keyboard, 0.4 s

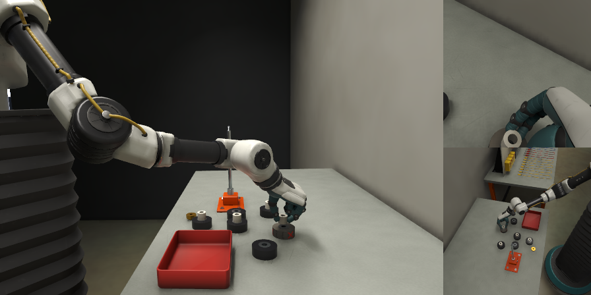R 153 292 726, -6 94 34, 99 0 17, 16, tips 15 30 124, 24 61 126, 7 60 125, -10 42 56, -22 41 51. Base. Camera 344, 0 14 99, 100 3 0

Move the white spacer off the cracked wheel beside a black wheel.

> a15 r31 s36 q4 x15
